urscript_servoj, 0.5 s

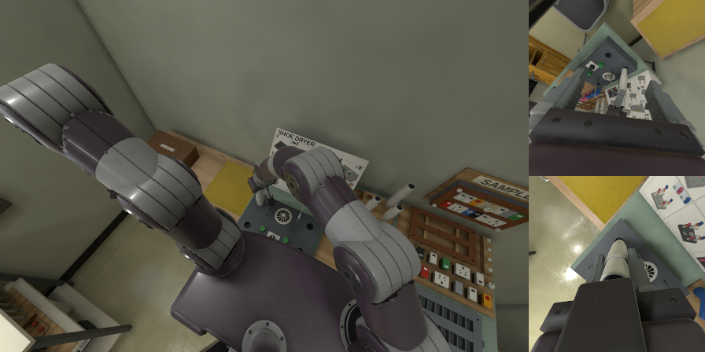R joints -55 51 23 73 -1 17 1, 361 237 215, 16 22 -96, 81 -58 0, 35. L joints 85 18 22 114 22 49 -158, 144 436 353, 25 -37 -90, 82 57 -1, 94. Torso joints 888. Base. Camera 2 35 969, 47 24 -85, 45 -89 0
servoj([-0.9556, 0.8874, 0.4096, 1.2808, -0.0104, 0.2906, 0.0150]) # right
rq_move(161) # right
servoj([1.4853, 0.3163, 0.3779, 1.9918, 0.3797, 0.8590, -2.7534]) # left
rq_move(0) # left
set_torso([0.888])
set_base([0.000, 0.000, 0.0000])

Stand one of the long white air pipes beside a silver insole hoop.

servoj([-0.9528, 0.9163, 0.4024, 1.2542, -0.0077, 0.2951, 0.0098]) # right
rq_move(188) # right
